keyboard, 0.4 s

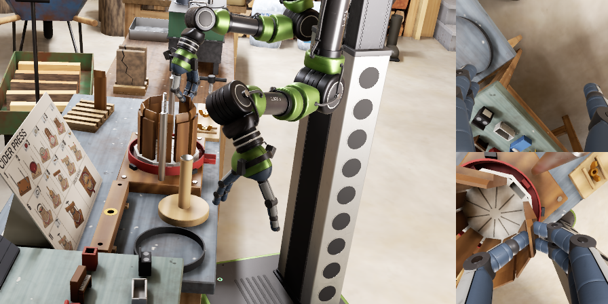R -71 694 1747, 6 99 9, 61 -11 79, 1, tips 0 -10 144, 12 8 146, -12 8 146. L 98 695 1129, 0 100 0, 77 0 -64, 126, tips 0 75 145, 12 -74 147, -12 -74 147. Base. Camera 905, 4 44 90, 100 -8 0

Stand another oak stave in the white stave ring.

R> f7 s1 i1 x1
